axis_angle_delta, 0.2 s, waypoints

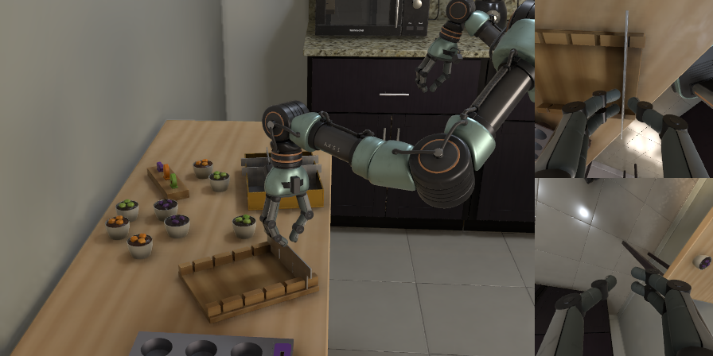R 534 -310 160, 26 14 -96, 45 86 24, 19, tips 0 -19 146, 12 18 147, -12 17 147. L 412 530 86, -8 11 -99, -43 -90 -6, 10, tips 0 14 145, 12 -13 147, -12 -13 146. Base. Camera -290 1441 756, 57 -70 -43, -78 -63 -2

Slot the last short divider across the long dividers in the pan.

right position: 0.1 -0.1 -0.1; rotation: 0.27 0.92 0.29 0.2; gripper: 1.9; thumb: 0.0 0.0 0.0; index: 0.0 -0.1 0.0; middle: 0.0 0.0 0.0
left position: 0.0 -0.1 -2.2; rotation: 0.76 -0.19 -0.62 1.0; gripper: 0.9; thumb: 0.0 -0.1 -0.1; index: 0.0 0.1 -0.1; middle: 0.0 0.0 0.0
base: 0.0 0.1 0.0
